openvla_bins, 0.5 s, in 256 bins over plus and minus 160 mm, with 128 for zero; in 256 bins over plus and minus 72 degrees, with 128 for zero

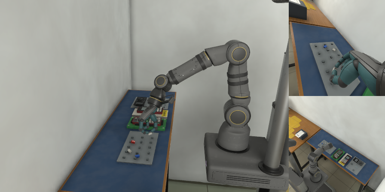R 21 154 1008, 19 97 13, -92 22 -33, 4, tips 14 26 91, 15 48 92, 5 36 57. Base. Camera 538, 0 -94 -35

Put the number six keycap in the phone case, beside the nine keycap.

143 94 224 112 57 113 1 128 128 128 128 128 128 128 128 128 128 128 128
